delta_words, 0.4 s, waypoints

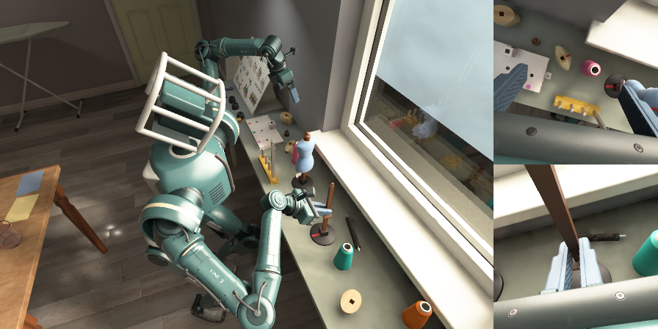R 201 786 559, 84 51 20, 24 -1 -97, 10. L 119 607 997, 32 94 13, 38 -1 -92, 110. Base. Camera 941, -5 71 71, 100 8 0

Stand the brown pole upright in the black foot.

R down 8 tipaway 0 close 10 L right 0 tipaway 0 B500500500
